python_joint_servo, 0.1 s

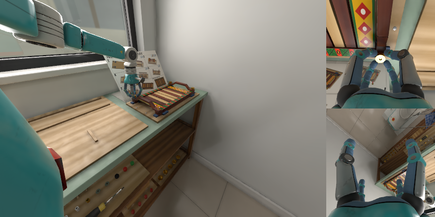R joints 93 30 -51 85 94 -113 -14, 444 -61 395, 0 0 -100, 0 100 0, 126, tips 0 -73 123, 72 0 123, 0 72 123, -72 0 123. L joints 43 68 -55 62 -95 73 -132, 462 575 61, -2 0 -100, -67 -74 1, 26, tips 0 20 123, 19 0 123, 0 -20 123, -19 0 123. Torso joints 535. Base. Head 42 32. Camera 143 60 331, 63 57 -53, 67 -74 0
right.servo_j([1.615, 0.519, -0.892, 1.485, 1.644, -1.969, -0.248])
right.gripper.move(0.126)
right.move_thumb(0.000, -0.073, 0.123)
right.move_index(0.072, 0.000, 0.123)
right.move_middle(0.000, 0.072, 0.123)
right.move_ring(-0.072, 0.000, 0.123)
left.servo_j([0.745, 1.195, -0.958, 1.075, -1.656, 1.276, -2.311])
left.gripper.move(0.026)
left.move_thumb(0.000, 0.020, 0.123)
left.move_index(0.019, 0.000, 0.123)
left.move_middle(0.000, -0.020, 0.123)
left.move_ring(-0.019, 0.000, 0.123)
torso.move(0.535)
base.move(0.000, 0.000, 0.000)
head.move(0.731, 0.556)

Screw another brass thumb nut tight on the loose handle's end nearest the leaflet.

right.servo_j([1.614, 0.519, -0.893, 1.487, 1.643, -1.968, -0.247])
left.servo_j([0.723, 1.182, -0.910, 1.070, -1.682, 1.291, -1.940])
left.gripper.move(0.027)
left.move_thumb(0.000, 0.021, 0.123)
left.move_index(0.021, 0.000, 0.123)
left.move_middle(0.000, -0.021, 0.123)
left.move_ring(-0.021, 0.000, 0.123)
